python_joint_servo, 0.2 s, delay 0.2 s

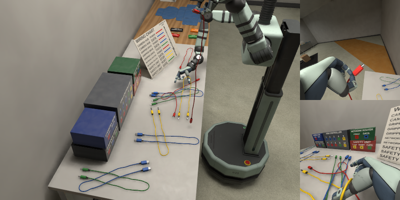R joints 97 -1 22 98 -35 36 -1, 474 102 867, -6 82 -57, 100 8 0, 57, tips 14 -8 104, 13 86 105, 5 37 62, -8 34 56. L joints 146 -8 -67 44 52 -92 42, 403 481 1475, 39 35 -85, 67 -74 0, 0, tips 14 -30 91, 16 -43 92, 5 -37 53, -8 -36 47. Torso joints 762. Base. Camera 381 1477 1867, 17 -74 -65, -98 -21 -1
right.servo_j([1.696, -0.009, 0.379, 1.709, -0.605, 0.637, -0.019])
right.gripper.move(0.057)
right.move_thumb(0.014, -0.008, 0.104)
right.move_index(0.013, 0.086, 0.105)
right.move_middle(0.005, 0.037, 0.062)
right.move_ring(-0.008, 0.034, 0.056)
left.servo_j([2.547, -0.142, -1.167, 0.767, 0.906, -1.608, 0.725])
left.gripper.move(0.000)
left.move_thumb(0.014, -0.030, 0.091)
left.move_index(0.016, -0.043, 0.092)
left.move_middle(0.005, -0.037, 0.053)
left.move_ring(-0.008, -0.036, 0.047)
torso.move(0.762)
base.move(0.000, 0.000, 0.000)

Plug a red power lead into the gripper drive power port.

right.gripper.move(0.061)
right.move_thumb(0.013, -0.010, 0.103)
right.move_index(0.013, 0.089, 0.103)
right.move_middle(0.006, 0.036, 0.063)
left.move_thumb(0.015, -0.035, 0.088)
left.move_index(0.017, -0.038, 0.089)
left.move_ring(-0.008, -0.036, 0.048)
